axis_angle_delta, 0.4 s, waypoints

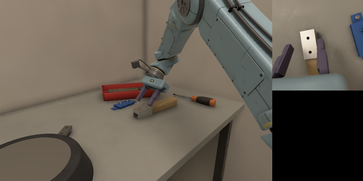R 577 -177 60, 7 69 -72, 99 -11 0, 50. Camera 140 272 293, 68 -67 -31, -70 -71 -1

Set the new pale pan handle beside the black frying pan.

position: -0.2 1.6 -3.2; rotation: -0.12 -0.07 -0.99 0.5; gripper: 4.6
